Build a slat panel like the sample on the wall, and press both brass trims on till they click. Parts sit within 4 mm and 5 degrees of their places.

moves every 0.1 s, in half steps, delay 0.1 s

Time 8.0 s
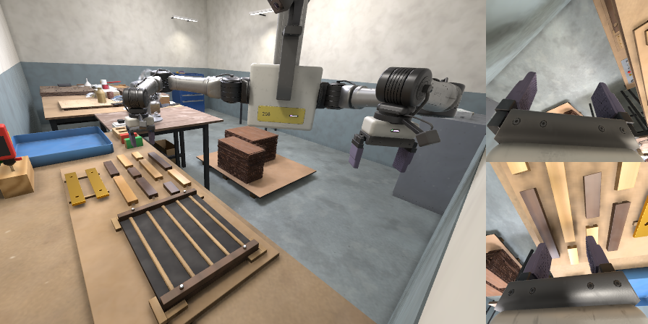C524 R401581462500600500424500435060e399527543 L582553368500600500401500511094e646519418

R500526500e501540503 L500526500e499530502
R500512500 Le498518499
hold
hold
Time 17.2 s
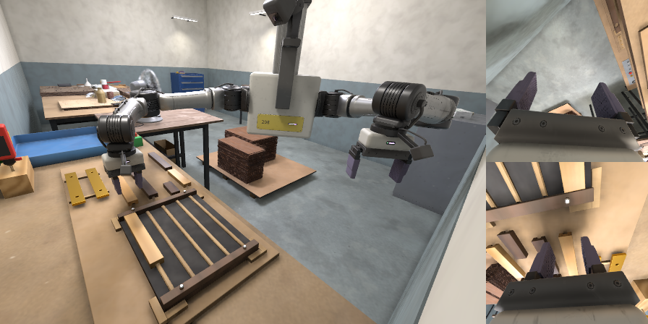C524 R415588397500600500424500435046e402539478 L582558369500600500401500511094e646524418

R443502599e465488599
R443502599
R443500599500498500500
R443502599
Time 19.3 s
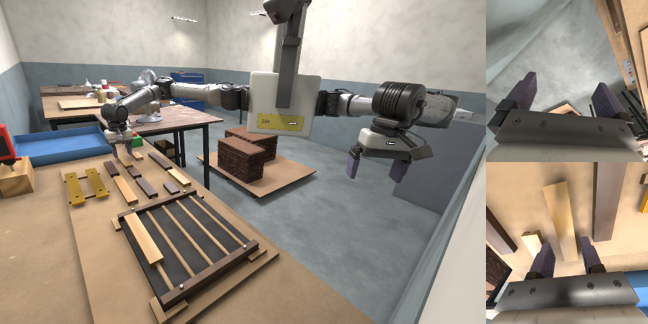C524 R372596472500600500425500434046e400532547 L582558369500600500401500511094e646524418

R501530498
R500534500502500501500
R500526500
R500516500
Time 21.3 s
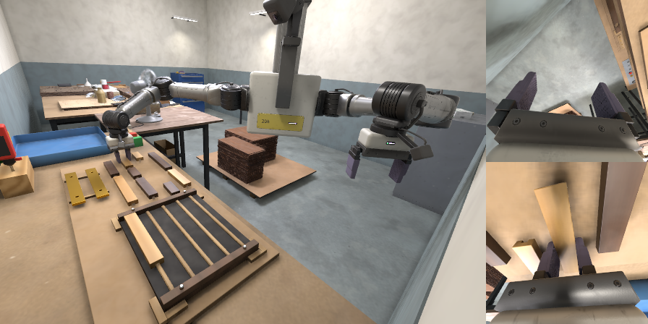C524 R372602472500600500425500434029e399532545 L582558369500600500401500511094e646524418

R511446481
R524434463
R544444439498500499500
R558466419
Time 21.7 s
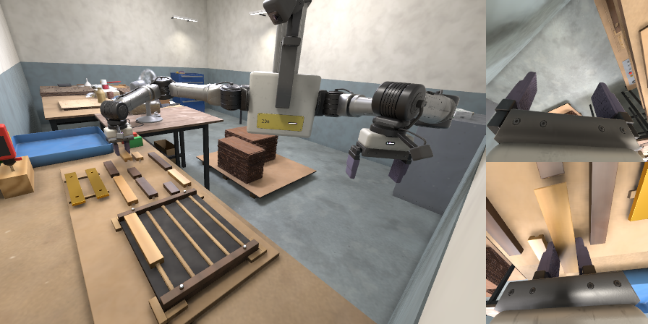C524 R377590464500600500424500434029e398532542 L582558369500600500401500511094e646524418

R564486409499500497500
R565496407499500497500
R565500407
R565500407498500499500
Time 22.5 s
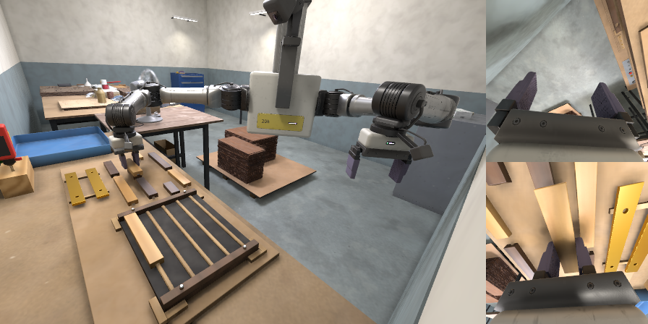C524 R405588425501600498424500435029e394537507 L582558369500600500401500511094e646524418

R565500407497500497500e514502403
R564498409
R564500409496500498500
R565502407
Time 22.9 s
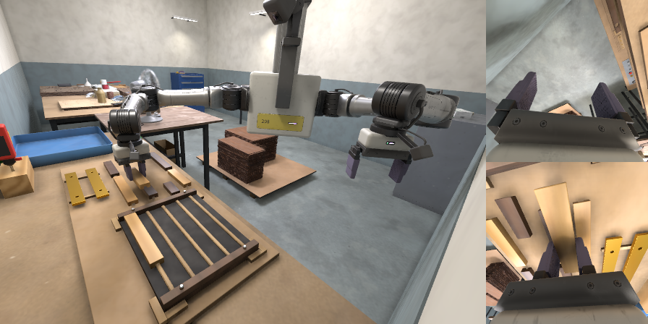C524 R419588405503600497424500435029e398538486 L582558369500600500401500511094e646524418

R565500407
R565500407498500499500
R564502409
R563506412498500499500
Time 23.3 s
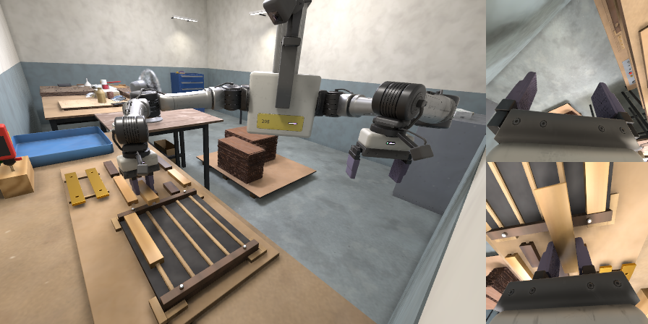C524 R433588385504600496424500435029e408540465 L582558369500600500401500511094e646524418

R556510422e553500423
R546516438498500499500
R527518460
R513518482498500499500
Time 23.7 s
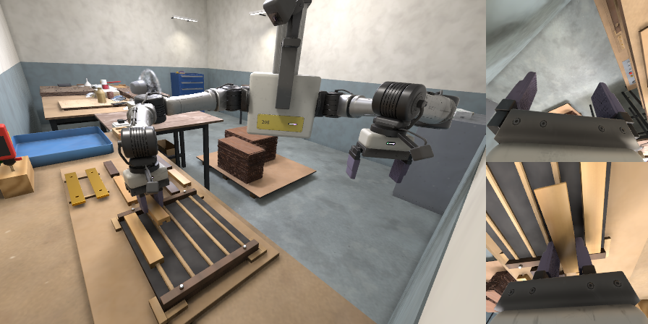C524 R443591372505600495424500435029e418541452 L582558368500600500401500511094e646524418

R503512495
hold
hold
hold
R500512500
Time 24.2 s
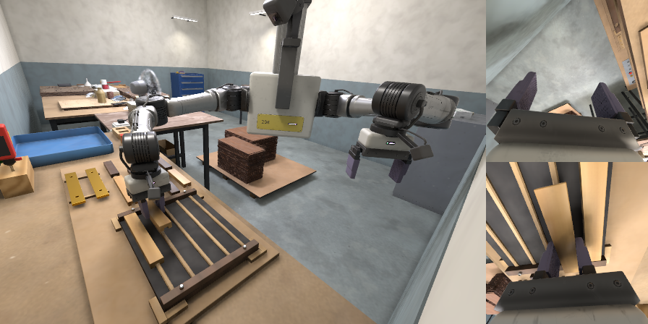C524 R443593371505600494424500435029e418541452 L582558369500600500401500511094e646524418

R499522497
R498522499
R498514504
R497514503503502503500
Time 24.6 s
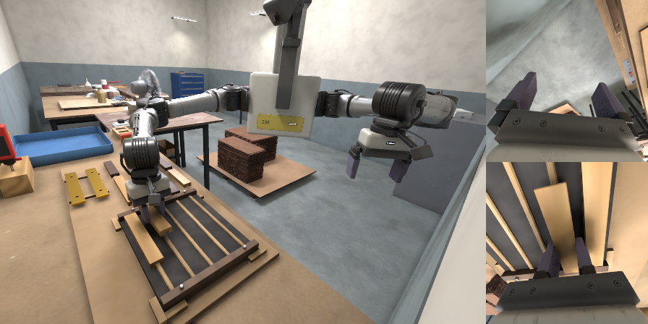C524 R443597371505600495424500435029e418543452 L582558369500600500401500511094e646524418

R497516501508502506500
R500514500508500506500
R502512501506498505500
R500506500505500504500
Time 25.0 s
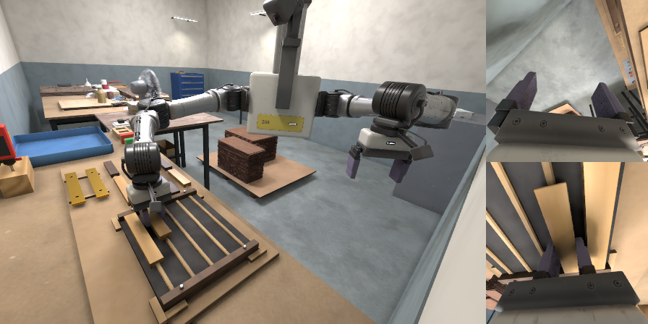C524 R443600371501600500424500435029e421544449 L582558369500600500401500511094e646524418

hold
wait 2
R500502500500500500510
R500502500500500500507
hold
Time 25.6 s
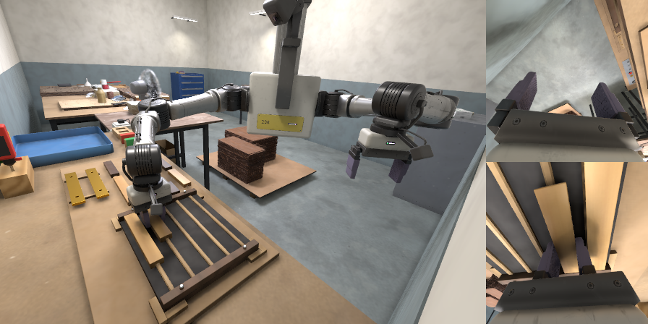C524 R442600371500600501424500435036e421544449 L582558369500600500401500511094e646524418

hold
R500492500
R500478500
R494462513
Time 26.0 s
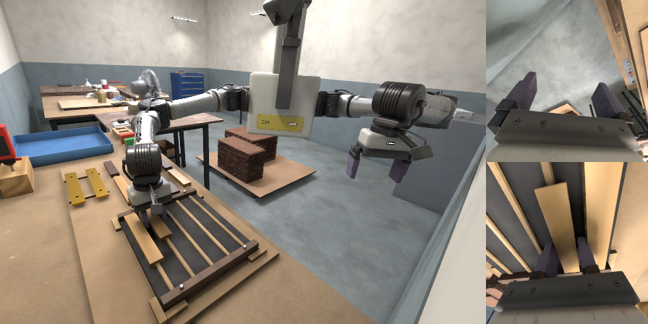C524 R443598371500600501424500435036e421543449 L582558369500600500401500511094e646524418

R482448534
R467448557500500500510
R455466578e441478574
R450484594
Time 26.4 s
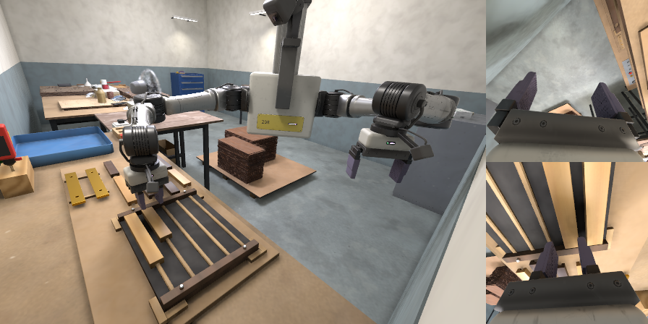C524 R436589382500600500424500435036e412539460 L582558368500600500401500511094e646524418

R448494597
R448500597
R449500595
R449500595500500500500
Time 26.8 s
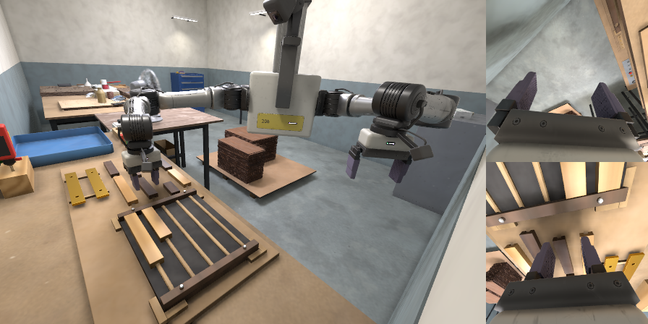C524 R426588403500600500424500435046e401538480 L582558369500600500401500511094e646524418

R449502595
R449502595
R449500595
R447500595
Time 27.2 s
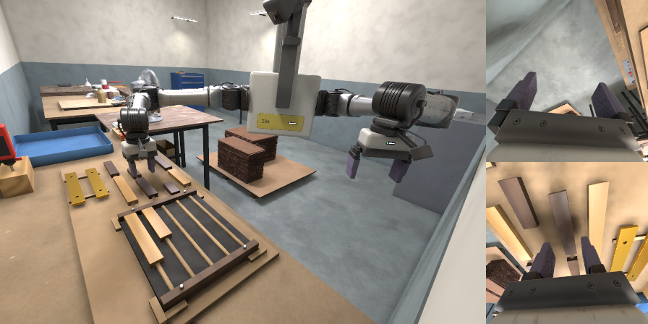C524 R415588423500600500424500435046e395537502 L582558369500600500401500511094e646524418

R447500595
R449500595
R448500597500502500500
R449500595e510492602
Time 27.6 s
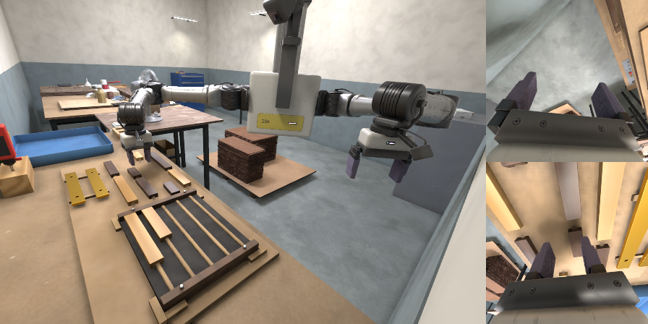C524 R404588444500600500424500435046e395534525 L582558369500600500401500511094e646524418

R449500595e515498600
R449500595
R449500595
R449504595
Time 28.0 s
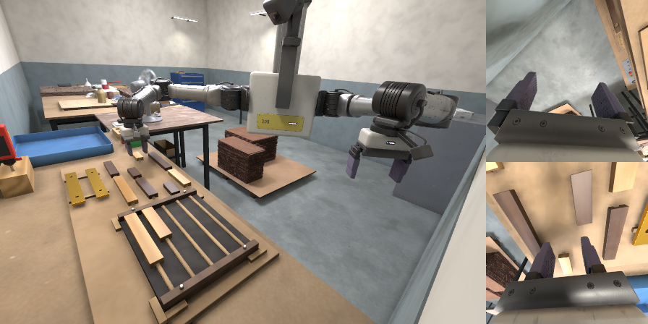C524 R393588464500600500423500436046e399532545 L582558369500600500401500511094e646524418

R448510593e532496579
R455518583
R465528565
R475532544
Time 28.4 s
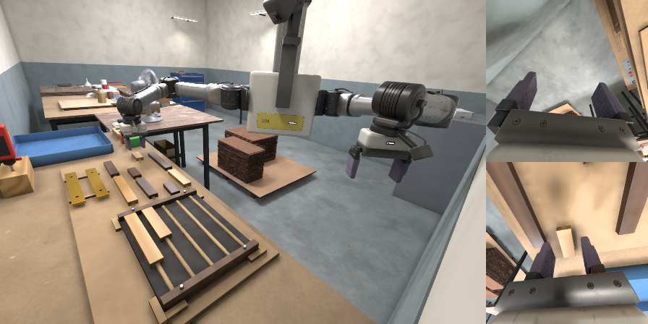C524 R383592482500600500423500436046e405531559 L582558369500600500401500511094e646524418

R487528523
R495518506
R500508500
hold
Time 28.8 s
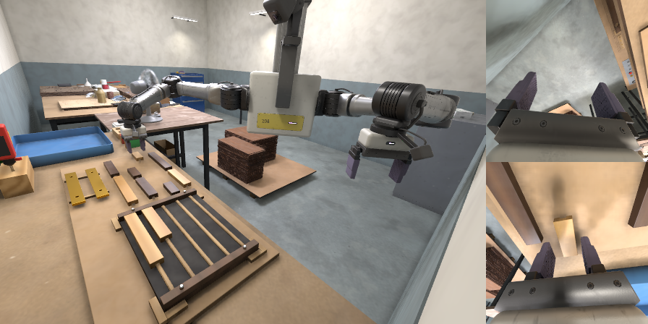C524 R382596485500600500423500436046e406531561 L582558369500600500401500511094e646524418

hold
hold
R500516500
R498530499
R498534499
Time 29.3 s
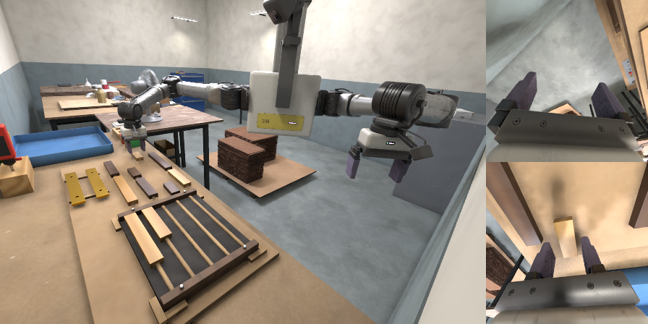C524 R382598485500600500423500436046e406531560 L582558369500600500401500511094e646524418

R500526500
R500516500
hold
R500500500
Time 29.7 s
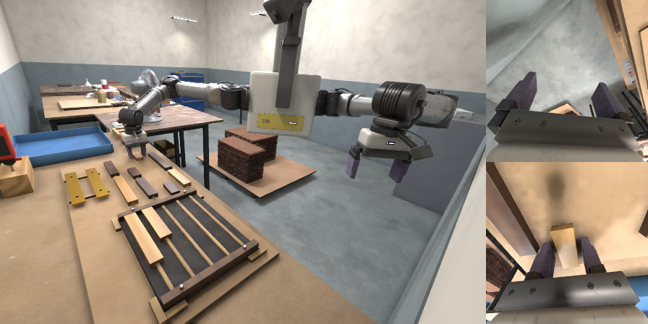C524 R382603485500600500423500436046e405531559 L582558369500600500401500511094e646524418

R500498500501500498460
R500500500501500498460
R500500500500500500460
R500500500500500500460
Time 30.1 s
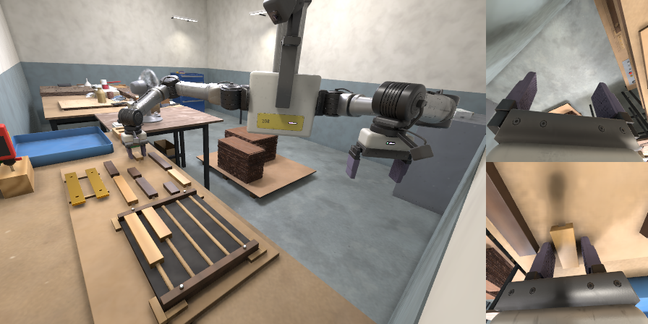C524 R382603485500600500423500436035e405531559 L582558369500600500401500511094e646524418

R500500500500500500465
hold
hold
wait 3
R500486500e503506503
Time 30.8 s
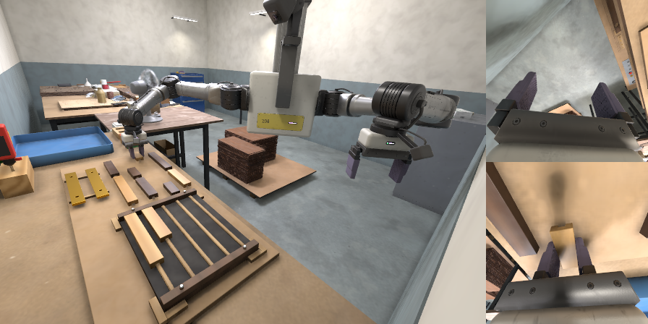C524 R382603485500600500424500436029e405531559 L582558369500600500401500511094e646524418

R502468496e504504506 Le498500499
R512444484e502502505
R524430463
R541446435498500499500
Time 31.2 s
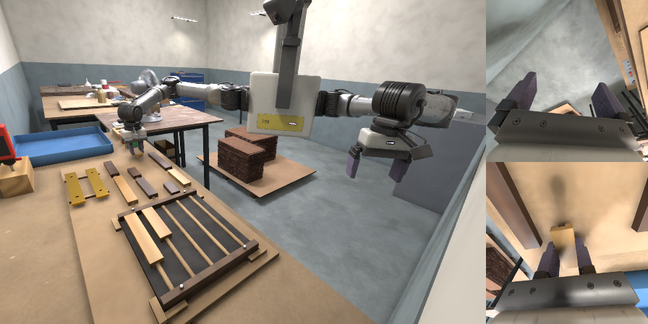C524 R383594482500600500423500436029e405532559 L582558369500600500401500511094e646523418

R552468416
R561486407497500497500
R562496405
R562500403497500497500
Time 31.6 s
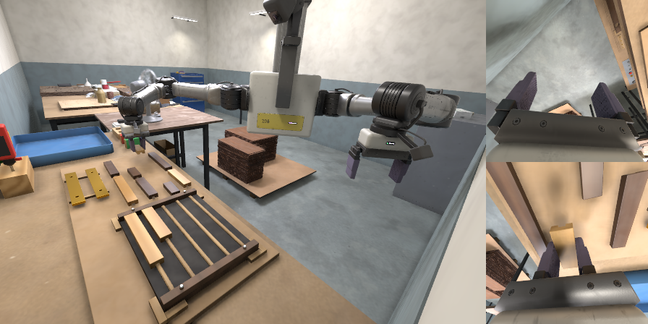C524 R396588462502600499423500436029e399532544 L582558369500600500401500511094e646523418

R562500405497500497500
R563500406495500497500
R562500405495500497500
R562500405
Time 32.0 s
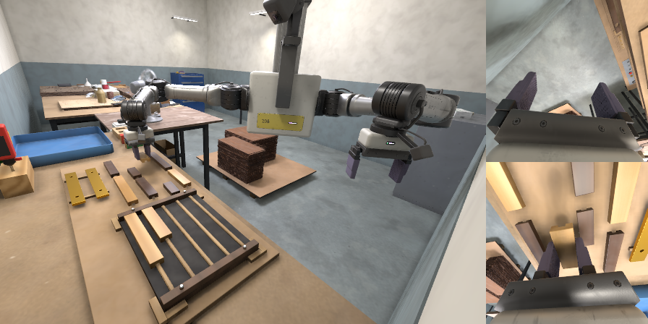C524 R408588444503600496423500436029e395534524 L582558369500600500401500511094e646523418

R562500405497498497500
R562500405
R562500405496500498500
R562500405495500497500e514506398
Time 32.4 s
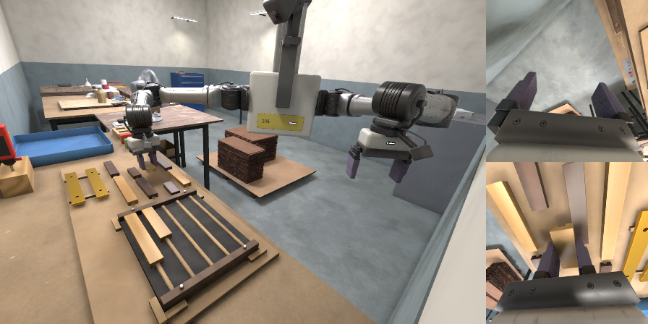C524 R421588424505600495424501435029e395537501 L582558369500600500401500511094e646523418

R562500405e520498399
R562498405497500497500e527500398
R562498405497500497500
R563502408496500498500
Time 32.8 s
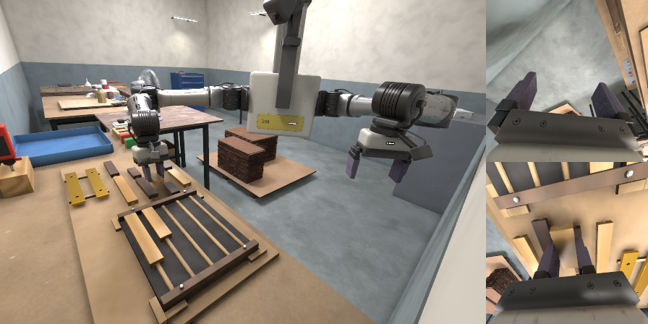C524 R434588404507599493424501435029e401537480 L582558369500600500401500511094e646524418

R562506410496500498500
R552510421496500498500
R541514435
R526518459498500499500
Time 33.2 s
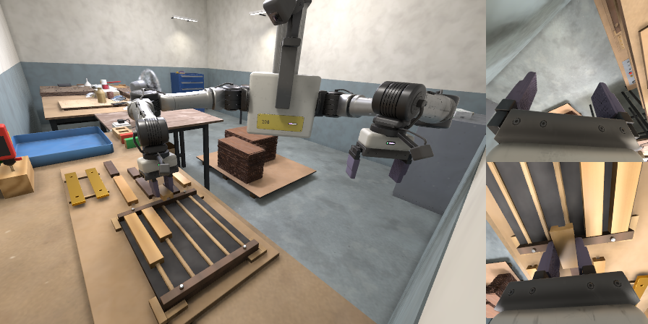C524 R446589385509599491424500435029e410539463 L582558368500600500401500511094e646524418

R514518480
R504512495
R500504500
hold
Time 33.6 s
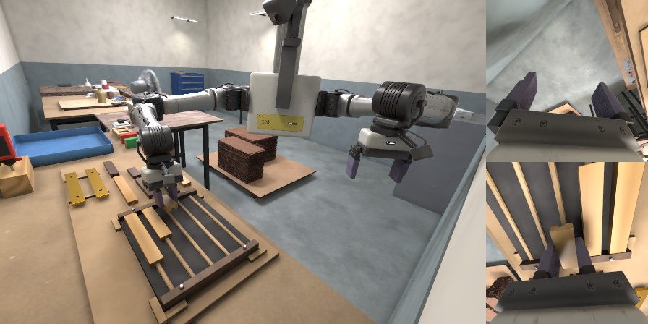C524 R449592381509599490424500435029e411541460 L582558369500600500401500511094e646524418

hold
R500512500498498499500
R501524498
R500524500
R497514501502500501500
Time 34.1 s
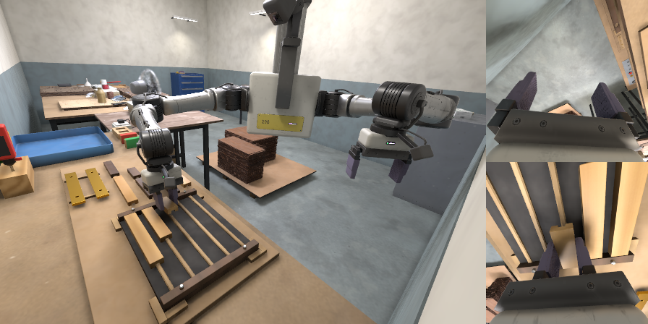C524 R449596381509599489424500435029e412542460 L582558369500600500401500511094e646524418

R497514501508500506500
R500516500515500511500
R502516501514500513500
R500514500510500511500
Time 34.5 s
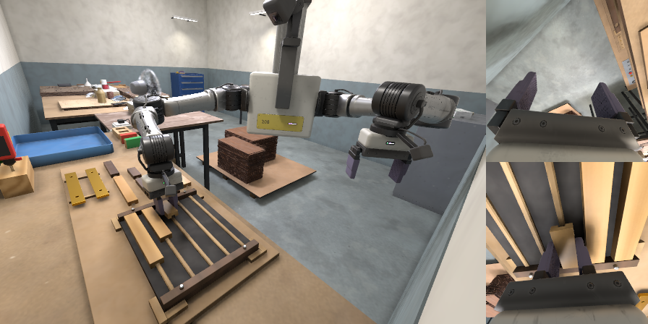C524 R449598381504600496424501435029e414543456 L582558369500600500401500511094e646524418

R497508501506500505500
hold
hold
R500502500499500502510
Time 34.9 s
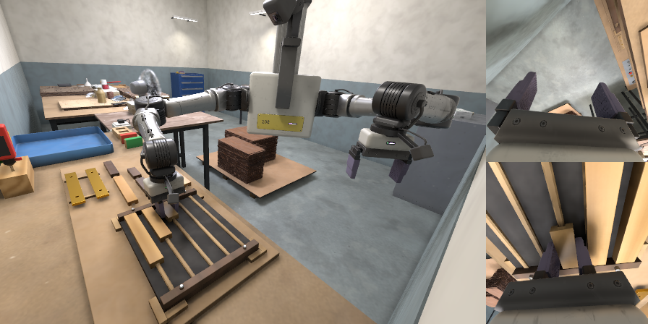C524 R449600381501600500424501435029e415543455 L582558369500600500401500511094e646524418

R500502500499500502507
hold
R500500500
R500496500
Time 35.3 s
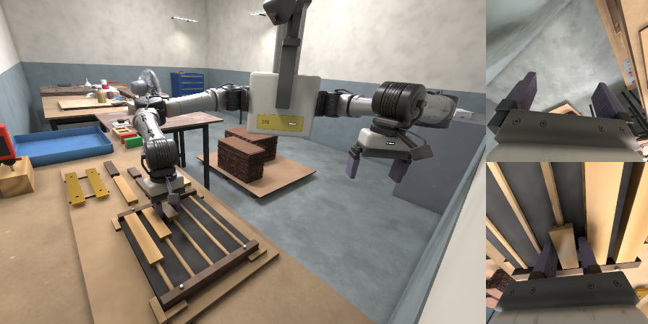C524 R449600381500600500424500435036e415543455 L582558369500600500401500511094e646524418

R500484500
R498470504e497482503
R488452525e481474522
R476444553500500500510e463474547
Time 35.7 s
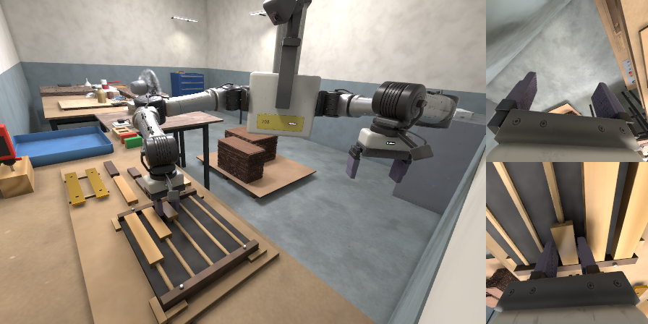C524 R449596382500600500424500435036e414539457 L582558369500600500401500511094e646523418

R463460580e448478575
R455478596
R454490604
R454498604
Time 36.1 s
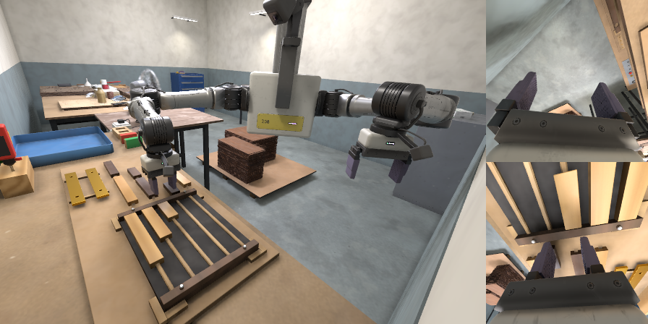C524 R440588399500600499424499435046e403536475 L582558369500600500401500511094e646524418

R454502604
R452502603
R452502603
R452500603
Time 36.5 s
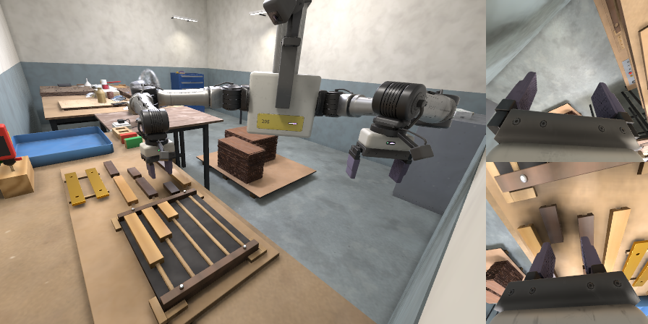C524 R431588422500600499424500435046e395536499 L582558369500600500401500511094e646524418

R454500604
R454500604
R453502602
R452502603
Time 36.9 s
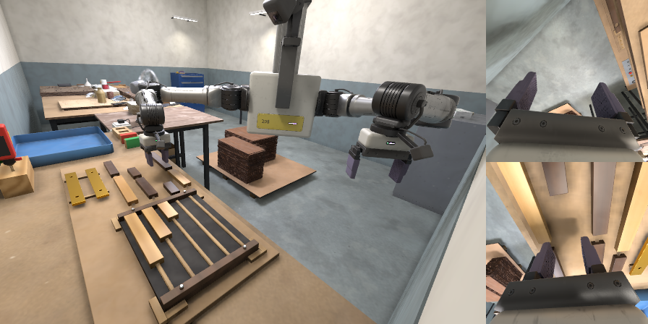C524 R419588447500600500424500435046e395535524 L582558369500600500401500511094e646524418

R455500602e522496618 Le500500500
R455500602500498500500e530500620
R455506602e538500613
R455512598
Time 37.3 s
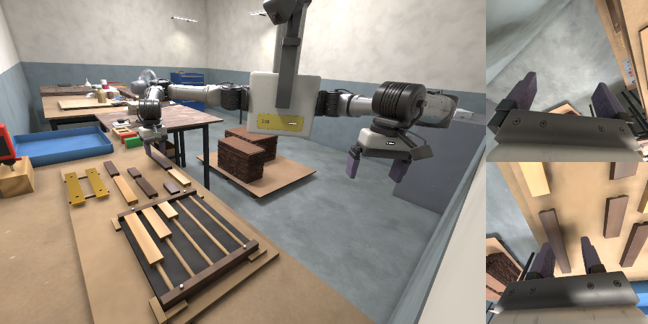C524 R411588466500600499425500434046e401534550 L582558369500600500401500511094e646524418

R461522583
R471532564
R483532536
R492526516
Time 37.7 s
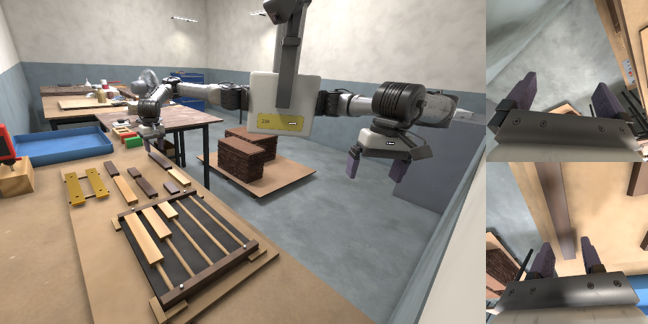C524 R403594483500600499425500434046e408532563 L582558369500600500401500511094e646524418

R498514504
hold
hold
R500514500e498510495
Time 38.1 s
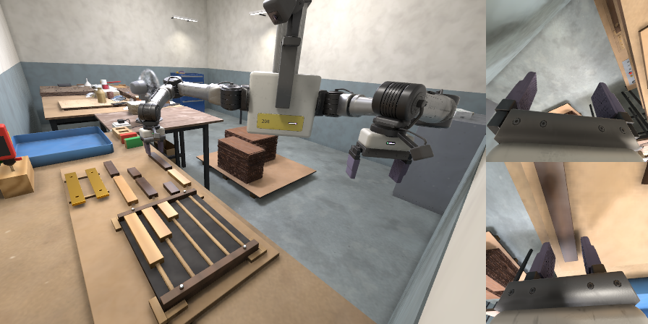C524 R403596483500600500425500434046e408532563 L582558369500600500401500511094e646524418

R500530500502502501500
R500534500
R500528500
hold
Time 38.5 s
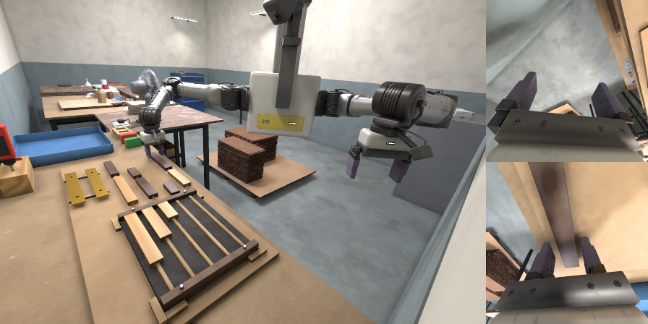C524 R403602483500600500424500435046e407533561 L582558369500600500401500511094e646524418

R500504500
R500500500
R500500500500500500460
R500500500500500500460
R500500500500500500460
hold
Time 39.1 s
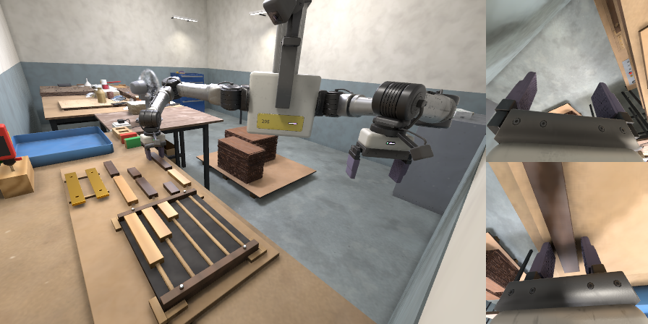C524 R403603483500600500424500435041e406533561 L582558369500600500401500511094e646524418

R500500500500500500460
hold
hold
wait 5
R500486500
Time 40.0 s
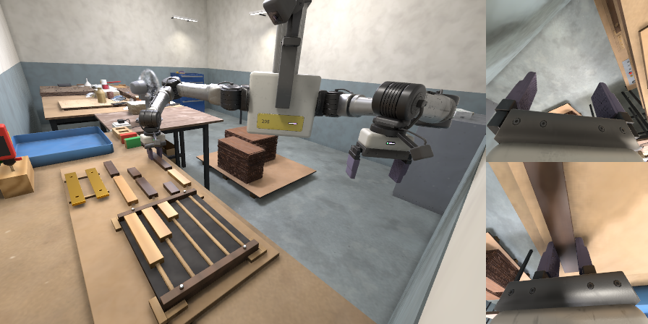C524 R403603483500600500424500435029e406533561 L582558369500600500401500511094e646524418

R502468496
R510446483
R520432461e487506476
R534444432e472510447
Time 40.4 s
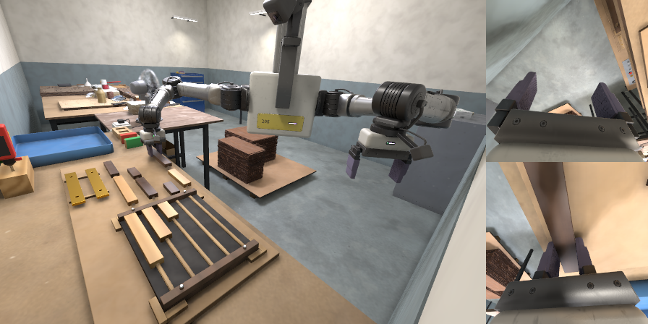C524 R404595481500600500424500435029e406533560 L582558369500600500401500511094e646524418

R544466410499500497500e460508415
R551486400e456508396
R552494398498500499500
R552500398
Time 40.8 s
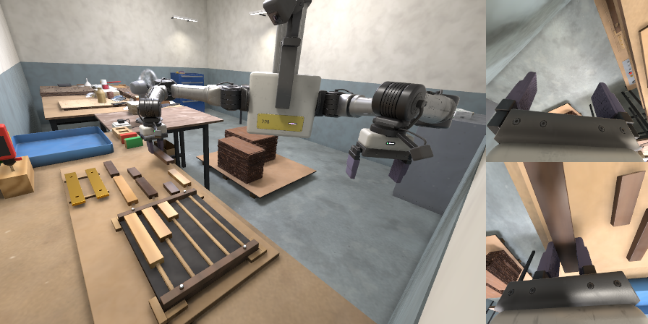C524 R415588459500600500424500435029e397534539 L582558369500600500401500511094e646524418

R552500398498500499500
R552500398
R553500399498500499500
R553500401496500498500
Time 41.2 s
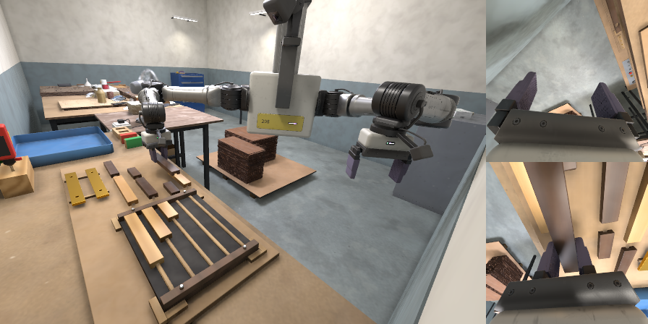C524 R425588440501600500424500435029e394535513 L582558369500600500401500511094e646524418

R553500401
R551500400e517502387
R552500398498500499500e525500388
R552498398e533500390
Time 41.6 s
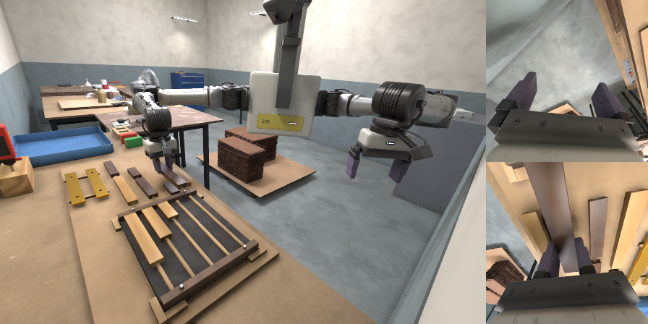C524 R436588419501600499424500435029e398536488 L582558369500600500401500511094e646524418

R553500399e536500398
R553500401498500499500
R551498400
R551498400496500498500
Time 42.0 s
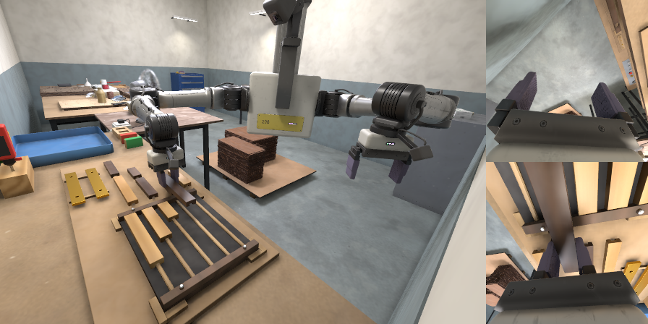C524 R448588395502600498424500435029e407537466 L582558369500600500401500511094e646524418

R551502400
R551504400
R550506402498500499500e575502418
R544510415e570502431
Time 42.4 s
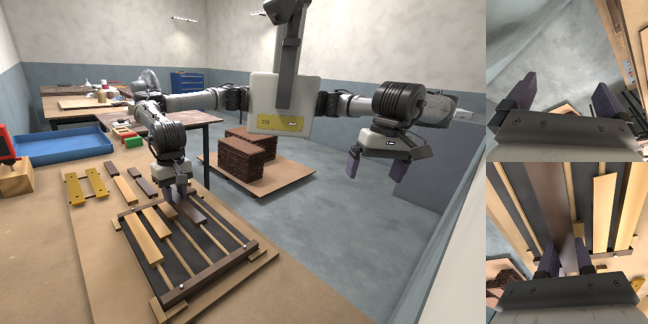C524 R458588376503600497424500435029e422538448 L582558369500600500401500511094e646523418

R535516430498500499500e559504448
R518524460e539516468
R508516482
R501514494
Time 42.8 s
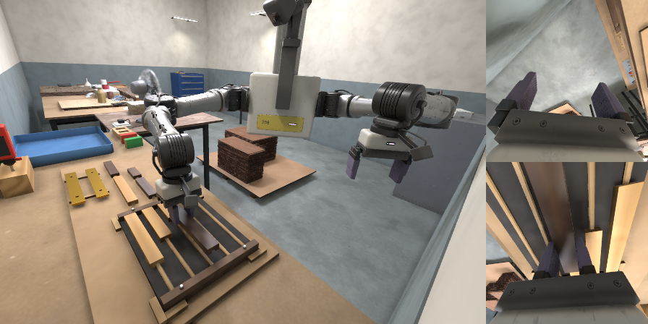C524 R465592363503600497424500435029e431540440 L582557369500600500401500511094e646523418

hold
hold
hold
hold
